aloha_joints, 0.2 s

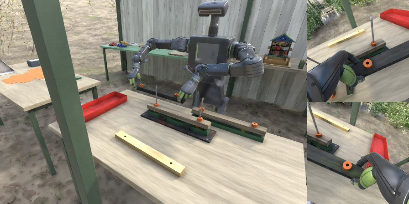R joints 109 98 -125 112 87 -36 19, 396 -403 905, -2 31 -95, 100 0 -2, 38, tips 15 16 125, 21 69 125, 8 69 125, -10 43 56, -22 42 51. L joints 86 24 -108 125 34 -73 120, 396 -26 905, 0 -31 -95, -100 1 0, 38, tips 16 -18 124, 20 -71 125, 7 -71 125, -10 -43 56, -22 -42 51. Torso joints 427. Base. Camera 1331 424 1399, -72 -52 -45, -59 81 0
[1.507, 0.421, -1.880, 2.181, 0.593, -1.282, 2.095, 0.39, 0.016, -0.018, 0.124, 0.020, -0.071, 0.125, 0.007, -0.071, 0.125, -0.010, -0.043, 0.056, -0.022, -0.042, 0.051, 1.896, 1.712, -2.187, 1.963, 1.526, -0.632, 0.330, 0.39, 0.015, 0.016, 0.125, 0.021, 0.069, 0.125, 0.008, 0.069, 0.125, -0.010, 0.043, 0.056, -0.022, 0.042, 0.051, 0.427, 0.000, 0.000, 0.000]

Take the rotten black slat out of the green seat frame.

[1.435, 0.312, -1.910, 2.102, 0.524, -1.311, 2.156, 0.24, 0.024, -0.075, 0.094, 0.020, -0.042, 0.114, 0.006, -0.044, 0.113, -0.011, -0.042, 0.057, -0.021, -0.041, 0.052, 1.740, 1.707, -2.143, 1.869, 1.662, -0.521, 0.142, 0.24, 0.023, 0.074, 0.096, 0.020, 0.038, 0.113, 0.005, 0.041, 0.111, -0.011, 0.042, 0.056, -0.022, 0.042, 0.051, 0.426, 0.000, 0.000, 0.000]
